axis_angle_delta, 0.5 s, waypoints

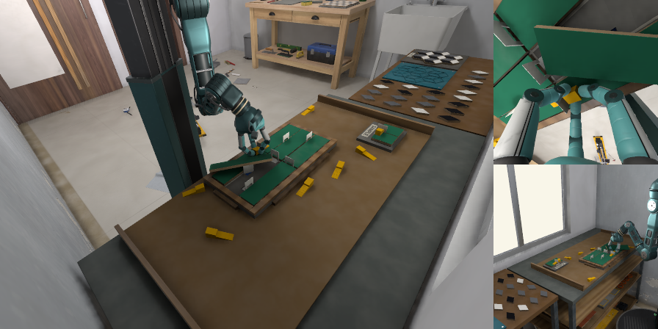R 320 -180 51, 12 6 -99, -99 5 -12, 16, tips 0 -18 153, 12 7 151, -14 8 151. Base. Camera 521 -842 563, -26 72 -64, 96 28 -7

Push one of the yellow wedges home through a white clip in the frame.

position: -0.2 -0.2 -0.1; rotation: 0.92 -0.36 0.14 0.2; gripper: 0.0; thumb: 0.0 1.3 -0.5; index: -1.1 -0.7 -0.7; middle: 1.2 -0.7 -0.7
base: 0.0 0.0 0.0
